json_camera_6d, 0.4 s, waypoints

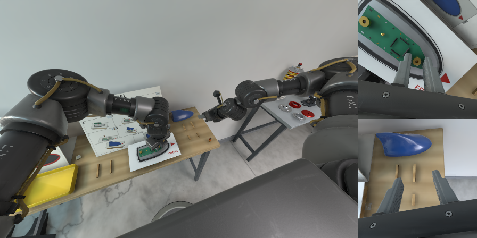R 141 -24 664, -35 7 94, 86 -39 35, 50. L -105 140 628, -12 55 83, 69 -55 47, 21. Base. Camera 627, 0 -66 -75
{"right": {"position": [0.141, -0.024, 0.664], "rotation": [-0.383, -0.920, -0.078, 0.855, -0.385, 0.346], "gripper": 0.050}, "left": {"position": [-0.105, 0.140, 0.628], "rotation": [-0.711, -0.630, 0.312, 0.692, -0.550, 0.468], "gripper": 0.021}, "base": [0.000, 0.000, 0.000]}

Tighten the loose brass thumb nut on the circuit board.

{"right": {"position": [0.140, -0.024, 0.664], "rotation": [-0.384, -0.920, -0.078, 0.855, -0.386, 0.345], "gripper": 0.050}, "left": {"position": [-0.107, 0.141, 0.630], "rotation": [-1.000, -0.002, 0.008, 0.006, -0.751, 0.661], "gripper": 0.021}, "base": [0.000, 0.000, 0.000]}
